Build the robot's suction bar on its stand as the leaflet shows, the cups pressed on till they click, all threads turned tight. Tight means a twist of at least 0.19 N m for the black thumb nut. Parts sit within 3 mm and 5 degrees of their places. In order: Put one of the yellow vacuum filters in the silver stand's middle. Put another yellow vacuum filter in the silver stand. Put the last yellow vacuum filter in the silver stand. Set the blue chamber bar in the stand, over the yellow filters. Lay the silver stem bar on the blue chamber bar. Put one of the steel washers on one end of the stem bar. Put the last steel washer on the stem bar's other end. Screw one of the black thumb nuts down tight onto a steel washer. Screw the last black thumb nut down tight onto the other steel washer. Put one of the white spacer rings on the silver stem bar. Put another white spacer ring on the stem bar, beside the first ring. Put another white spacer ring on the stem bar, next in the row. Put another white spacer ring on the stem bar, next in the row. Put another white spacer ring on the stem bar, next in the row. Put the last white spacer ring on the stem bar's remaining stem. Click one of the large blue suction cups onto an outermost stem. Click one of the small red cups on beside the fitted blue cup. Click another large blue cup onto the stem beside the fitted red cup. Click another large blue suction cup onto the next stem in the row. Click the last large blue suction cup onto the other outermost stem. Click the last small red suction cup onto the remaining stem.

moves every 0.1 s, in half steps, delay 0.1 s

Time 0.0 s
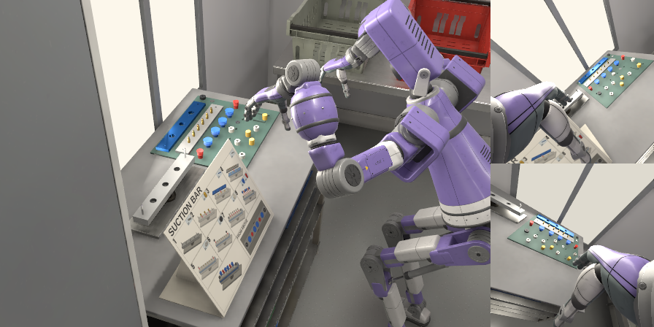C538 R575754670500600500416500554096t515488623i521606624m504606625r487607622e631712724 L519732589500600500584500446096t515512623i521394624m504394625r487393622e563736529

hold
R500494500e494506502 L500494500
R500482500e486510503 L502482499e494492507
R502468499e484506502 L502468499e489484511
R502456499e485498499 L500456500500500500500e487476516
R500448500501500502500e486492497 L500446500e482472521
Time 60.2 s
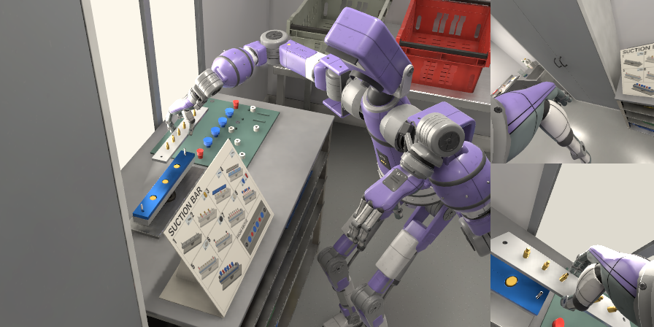C538 R447778641500600500406500534046t515516624i524578625m507578625r490543556e524723686 L570705456500600500587500550096t515512623i521394624m504394625r487393622e633718466

R478494391e437500427
R478492391
R479496392
R481502399
R483508409
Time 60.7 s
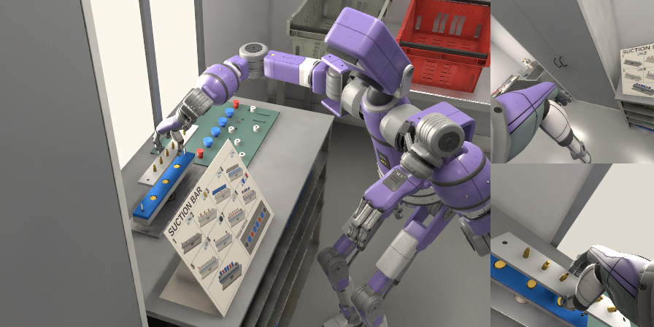C538 R440777611500600500406500534046t515516624i524578625m507578625r490543556e507725665 L570705456500600500587500550096t515512623i521394624m504394625r487393622e633718466

R490514440
R495518476
R498516496
R501508499
R501502499
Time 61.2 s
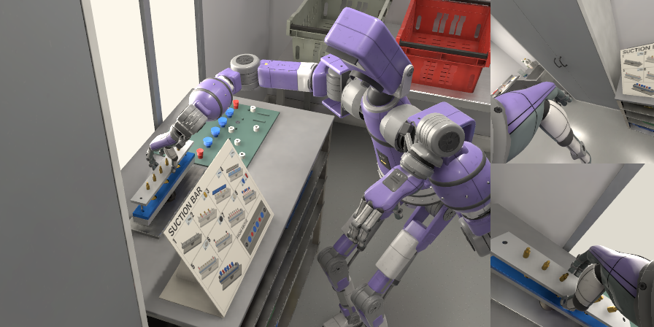C538 R438782597500600500406500534046t515516624i524578625m507578625r490543556e502728653 L570705456500600500587500550096t515512623i521394624m504394625r487393622e633718466

hold
R500496500
hold
hold
hold
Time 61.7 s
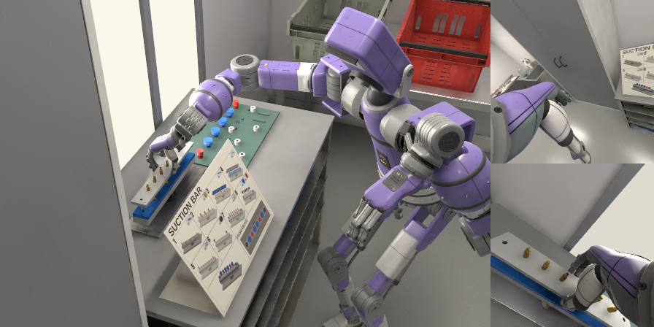C538 R438783597500600500406500534046t515516624i524578625m507578625r490543556e502728653 L570705456500600500587500550096t515512623i521394624m504394625r487393622e633718466

hold
hold
hold
R499502501
R499508501499500501500
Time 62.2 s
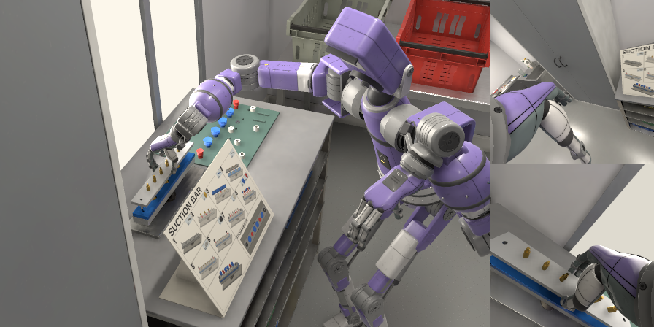C538 R438783597500600500406500534046t515516624i524578625m507578625r490543556e502728653 L570705456500600500587500550096t515512623i521394624m504394625r487393622e633718466

R500512503e499500499
R501510501e500498500
R500508500e500498500
R500508500
R500504500
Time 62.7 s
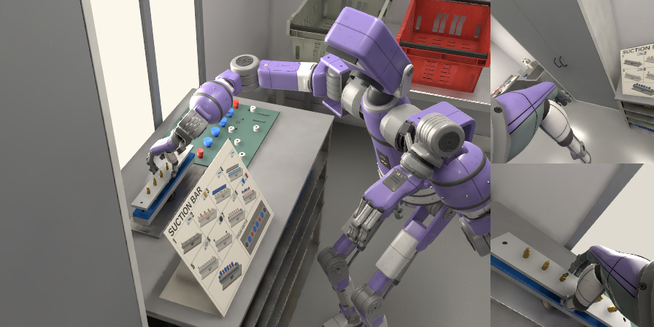C538 R438786597500600499406500534046t515516624i524578625m507578625r490543556e502728653 L570705456500600500587500550096t515512623i521394624m504394625r487393622e633718466

hold
hold
hold
R501506501
R501516501
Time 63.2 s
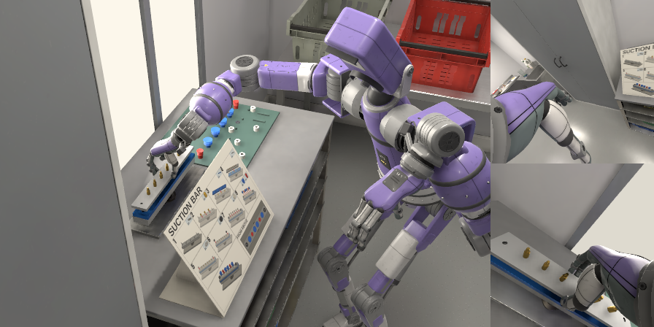C538 R437787597499600499406500534046t515516624i524578625m507578625r490543556e502729653 L570705456500600500587500550096t515512623i521394624m504394625r487393622e633718466

R500520500
R500518500
hold
hold
hold
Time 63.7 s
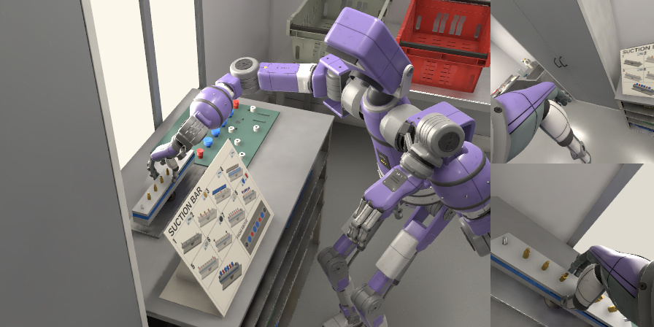C538 R437792597500600499406500534046t515516624i524578625m507578625r490543556e502731653 L570705456500600500587500550096t515512623i521394624m504394625r487393622e633718466

R500502500t501513498i499493499m499493498
R500504500t499500500i500499500m500499500
Rt500499500i500501500m500501500
Rt500499500i500502500m500502500
Rt500499500i500502500m500502500
Rt500498500i500503500m500503500
Rt500492500i500508500m500507500r500499504
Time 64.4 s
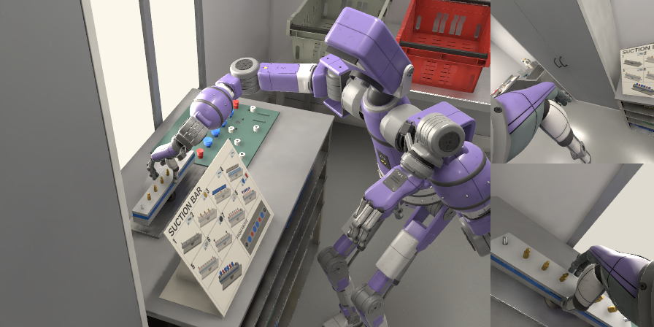C538 R437792597499600499406500534052t515513624i524580625m507580626r490543556e502731652 L570705456500600500587500550096t515512623i521394624m504394625r487393622e633718466

Rt500493500i500506500m500506500r500498506
Rt500496500r500497507
R500498500r500499505
R500488500r500500504
R500474500r500500502
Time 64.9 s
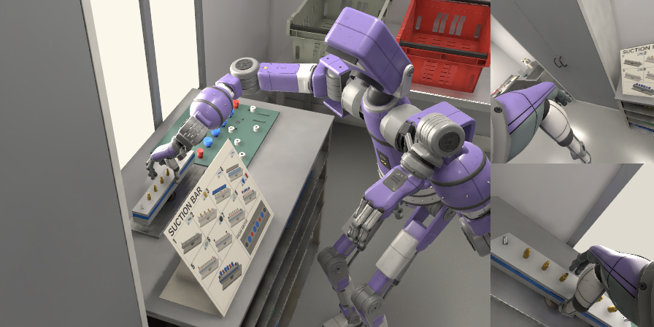C538 R437792597499600499406500534064t515507624i524587625m507587626r490540564e502731652 L570705456500600500587500550096t515512623i521394624m504394625r487393622e633718466

R500458500
R500448500r500500501
R500450500
R500458500
R500476500
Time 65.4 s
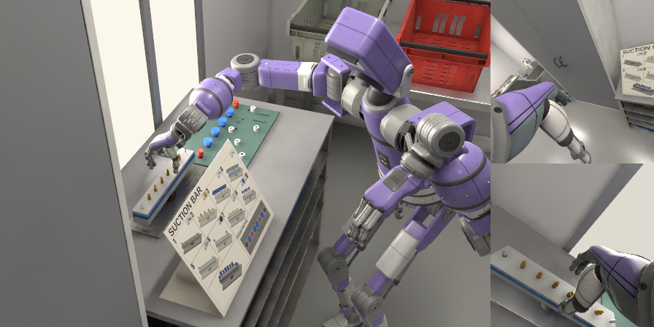C538 R437780597499600499406500534064t515507624i524587625m507587626r490540566e502728654 L570705456500600500587500550096t515512623i521394624m504394625r487393622e633718466

hold
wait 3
Ri499501500m500499500
Rt500496501i498506501m499488496
Rt500489500i495513500m498466479
Rt500484499i494515499m499461461
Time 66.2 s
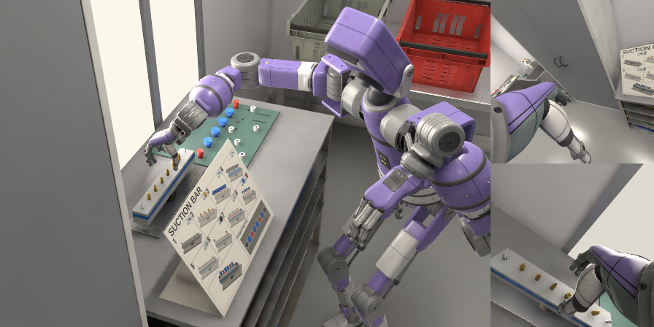C538 R437778597499600499406500534065t515505625i523591626m506578623r490541566e502727654 L570705456500600500587500550096t515512623i521394624m504394625r487393622e633718466

Rt500485498i493512498m501473460
Ri496506498
Rm501497490
Rm500499494
Rm500500495
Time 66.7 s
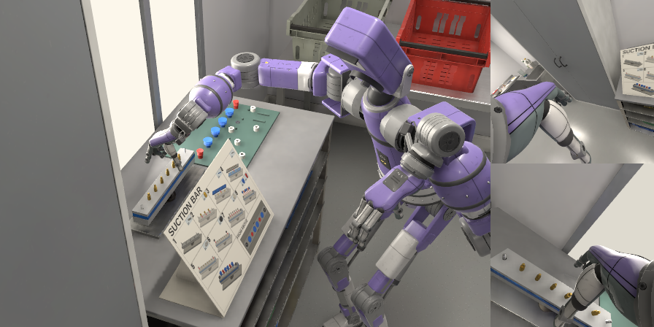C538 R438778597499600499406500534071t515488623i515604624m506543579r490541566e502727654 L570705456500600500587500550096t515512623i521394624m504394625r487393622e633718466

R503500511500502500500t500505501i499495501
R507502531500504500500t500511501i500489501
R513504557500508500500t500514501i500488500e518492543
R517504583500512500500t500512498
R520504600500514500500t500511492i500492490
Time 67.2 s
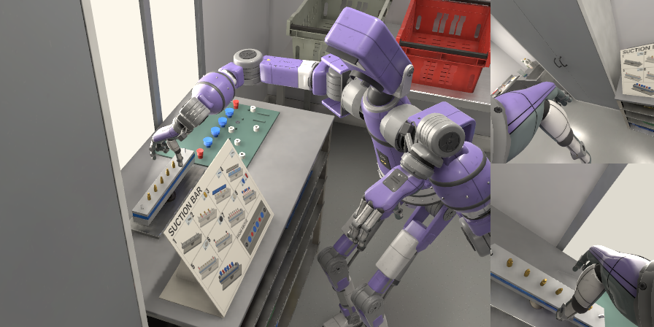C538 R439779606499600499408500538052t515500624i515591626m506543574r490541566e504726659 L570705456500600500587500550096t515512623i521394624m504394625r487393622e633718466

R522506607501514499500t501513484i501489483
R524506611501514499500t501510485i501490484
R522506612500514500500t501510490i501491491
R522504609499514499500t501511496i501490498
R524506611500514497500t501510499i501488500
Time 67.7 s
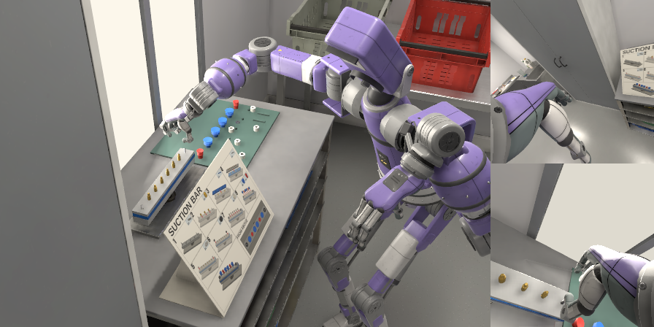C538 R445780635499600499413499550026t517518607i516575608m506543574r490541566e516725678 L570705456500600500587500550096t515512623i521394624m504394625r487393622e633718466

R524506608501514499500t500505500i500499500
R522506609500514500500t500503499i501497498m500500498r500500498
R522506612500514500500t500498500i501497500m500501500r500499500
R524504611500514500500t500501500
R524506614501516499500t500502500i500498501m500500501r500500501e554490536
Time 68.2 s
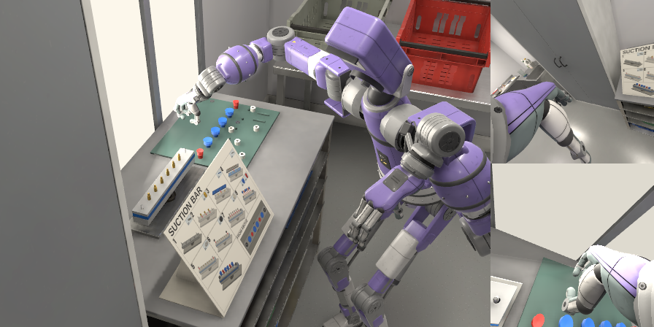C538 R452782665500600499420500561015t517525606i518566607m506544574r490540566e532722692 L570705456500600500587500550096t515512623i521394624m504394625r487393622e633718466

R522506609500516500500t500504500e548496527
R522506612500514500500t500503498i500496498m500500499r500501499e552496526
R524504611500514500500t501507497i501491496m500500497r500500497
R522504612500516500500t501500500i500499500m500500501r500499500
R524506611501514499500t500499502i499503502m500500502r500500501
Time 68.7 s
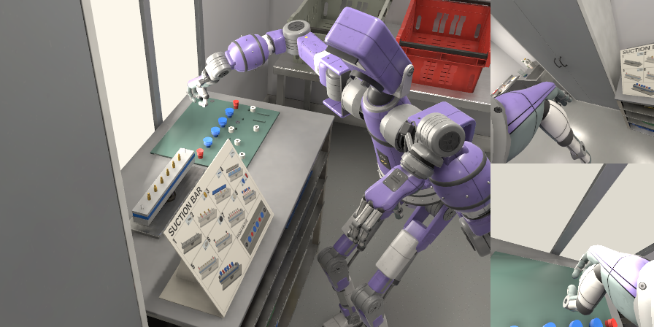C538 R458783695500600499430501571005t517532604i518559605m506544572r490540564e546720699 L570705456500600500587500550096t515512623i521394624m504394625r487393622e633718466

R524506611503514500500i499505502m500500502
R524506611501514501500t500499501
R522506609501514501500e519504506
R522506609500514500500
R521518605500514500500
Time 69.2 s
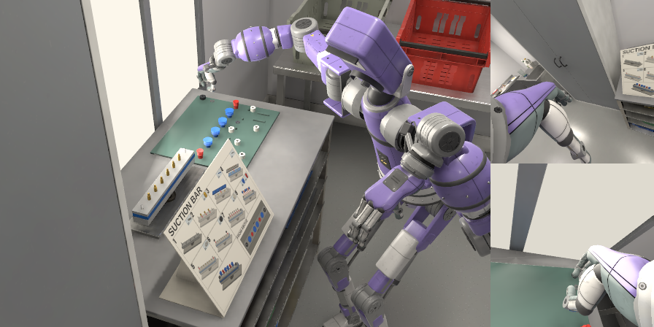C538 R464785724500600500439500580010t518529607i518564608m506543574r490540566e553719702 L570705456500600500587500550096t515512623i521394624m504394625r487393622e633718466

R522538601501514499500
R516558577501510501500
R511578553501506501500
R504574528
R502554510
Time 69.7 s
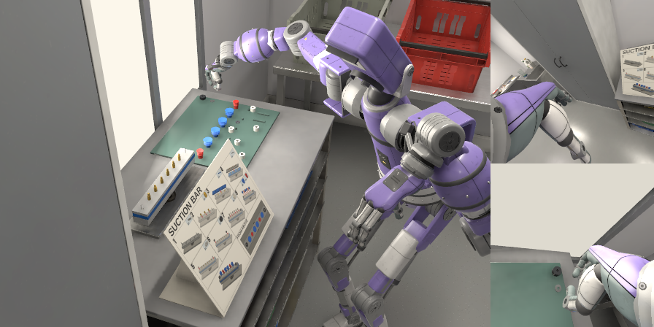C538 R469799745500600499447501585010t518529607i518564608m506543574r490540566e548721700 L570705456500600500587500550096t515512623i521394624m504394625r487393622e633718466

R500530500
R500518500
R500510500
hold
hold
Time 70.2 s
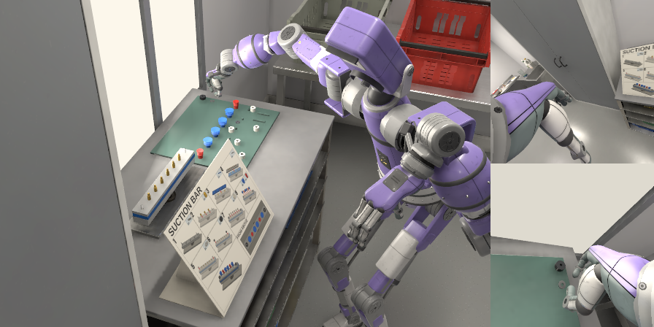C538 R469805746500600500447500585010t518529607i518564608m506543574r490540566e543723698 L570705456500600500587500550096t515512623i521394624m504394625r487393622e633718466

hold
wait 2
R494512500
R490524502
R489528503
R492528503
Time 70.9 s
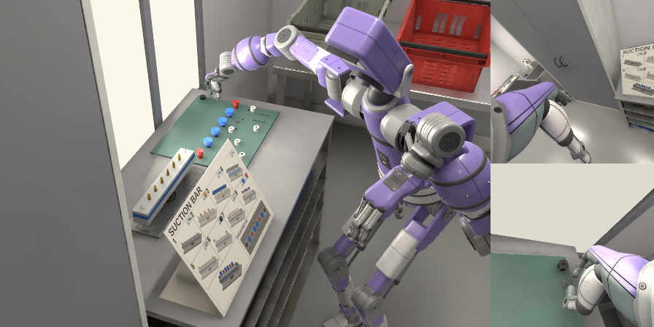C538 R467809746500600500447500585010t518529607i518564608m506543574r490540566e540724697 L570705456500600500587500550096t515512623i521394624m504394625r487393622e633718466

R497526500
R499522499
R500514500
hold
hold
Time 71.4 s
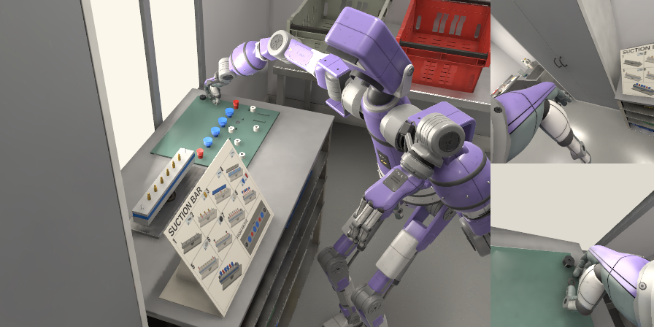C538 R467814746500600500447500585010t518529607i518564608m506543574r490540566e535726694 L570705456500600500587500550096t515512623i521394624m504394625r487393622e633718466

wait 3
R500502500
hold
R500502500t500505499i501495500
Rt500505500
R500502500
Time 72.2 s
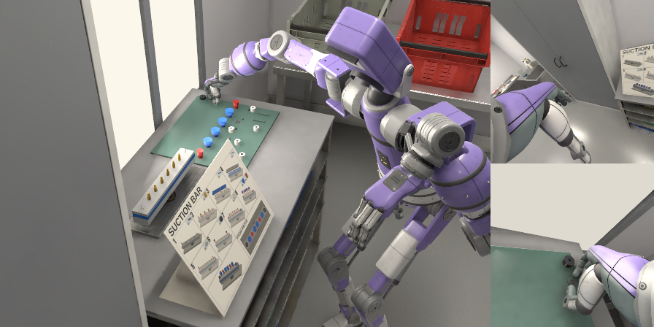C538 R467814746500600500447500585006t518531606i518562608m506543574r490540566e535726694 L570705456500600500587500550096t515512623i521394624m504394625r487393622e633718466

Rt500502500i500495500
Rt500499499i500498499
Rt500501498i500497498m500500497r500500497
Rt500503498i501496498
Rm500500497r500500497
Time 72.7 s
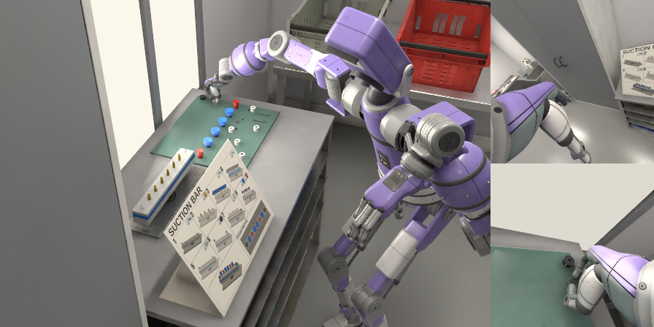C538 R467814746500600500447500585004t518532606i518559607m506543573r490541564e535726694 L570705456500600500587500550096t515512623i521394624m504394625r487393622e633718466

Rm500500497r500500497
Rm500500497
Rm500500497r500500497
R499492499m500500497r500501497
R499472499
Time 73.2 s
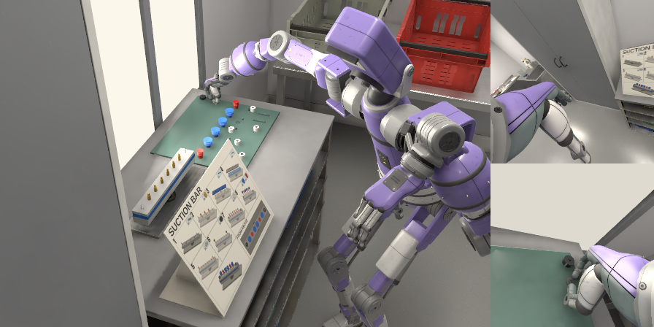C538 R467814746500600500447500585004t518533606i518560607m506543568r490541560e535726694 L570705456500600500587500550096t515512623i521394624m504394625r487393622e633718466

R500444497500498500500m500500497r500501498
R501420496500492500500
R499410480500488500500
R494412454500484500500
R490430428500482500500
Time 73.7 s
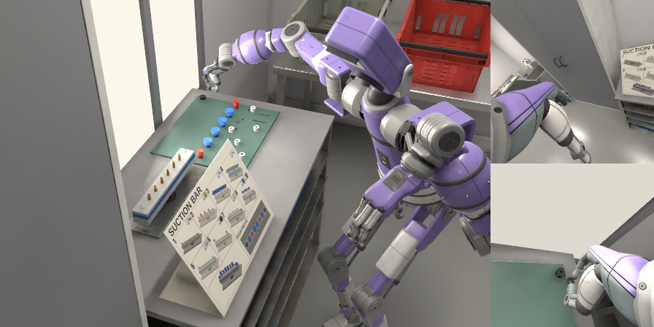C538 R466796743500600500442500581003t518533606i518559608m506544565r490542557e546721699 L570705456500600500587500550096t515512623i521394624m504394625r487393622e633718466

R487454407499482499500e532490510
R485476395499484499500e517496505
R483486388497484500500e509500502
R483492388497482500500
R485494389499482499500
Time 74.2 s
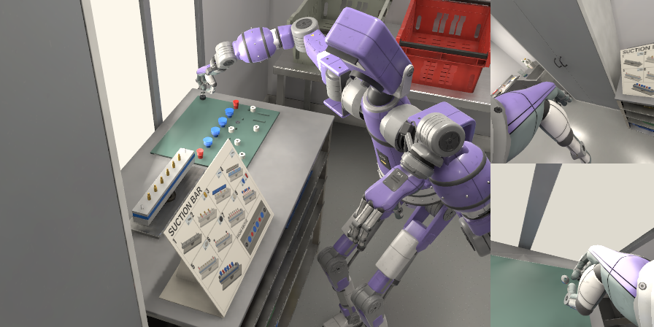C538 R462786717500600500430500571001t518534605i519557607m506543565r490542557e553718702 L570705456500600500587500550096t515512623i521394624m504394625r487393622e633718466

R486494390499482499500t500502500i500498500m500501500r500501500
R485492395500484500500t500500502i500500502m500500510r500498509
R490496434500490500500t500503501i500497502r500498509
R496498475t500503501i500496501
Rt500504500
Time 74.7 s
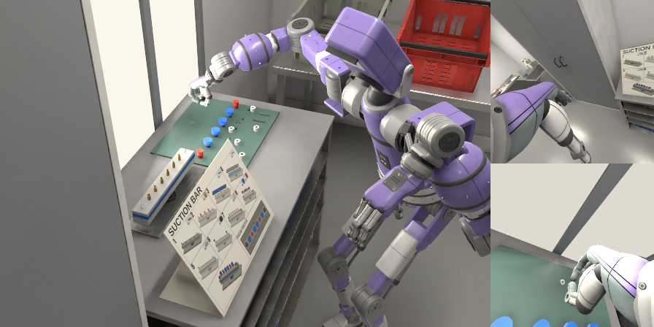C538 R459785694500600501421499562000t518537606i519554608m506543573r490540565e549718701 L570705456500600500587500550096t515512623i521394624m504394625r487393622e633718466

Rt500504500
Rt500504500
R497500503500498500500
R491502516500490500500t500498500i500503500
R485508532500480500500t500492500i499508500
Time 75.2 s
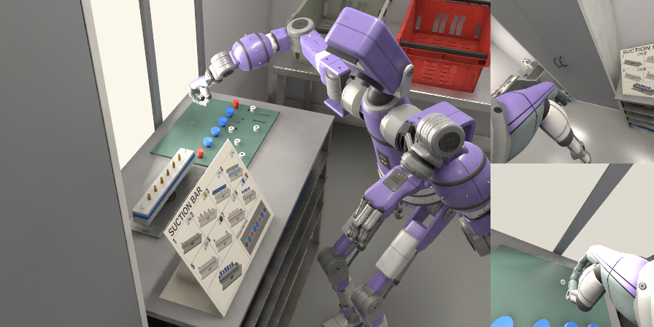C538 R459785694500600500420500560000t518541607i519553609m506543574r490540566e549718701 L570705456500600500587500550096t515512623i521394624m504394625r487393622e633718466

R479518541500474500500t500489499i499511499
R477530544500472500500t500491500
R476544541500478500500
R482556535500486500500t500498500
R488564522
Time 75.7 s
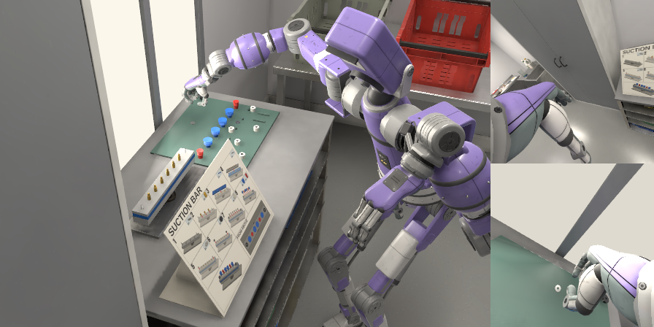C538 R453793704501600500409501542009t518530607i518564608m506543574r490540566e547719700 L570705456500600500587500550096t515512623i521394624m504394625r487393622e633718466

R494560513
R497546506
R500528500
R500514500
R500508500
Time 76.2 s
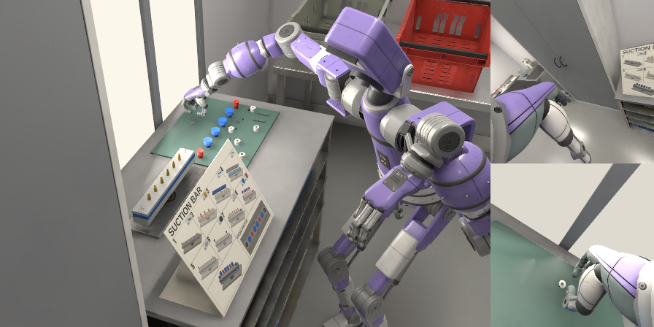C538 R452805707500600500409500541010t518529606i518564608m506543574r490540566e541721697 L570705456500600500587500550096t515512623i521394624m504394625r487393622e633718466

hold
R500502500
hold
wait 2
R493512499
R489522498
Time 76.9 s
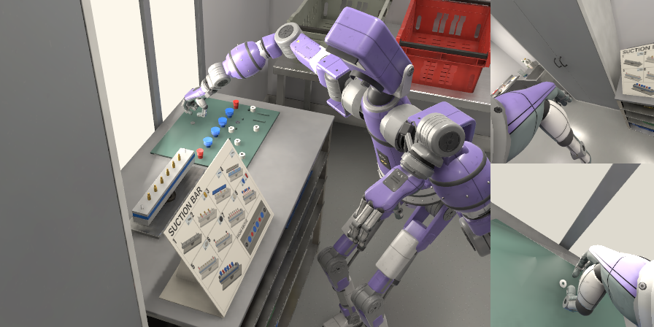C538 R452805707500600500409500541010t518529606i518564608m506543574r490540566e540721697 L570705456500600500587500550096t515512623i521394624m504394625r487393622e633718466

R489530498
R492528500
R496528502
R500522500
R500514500
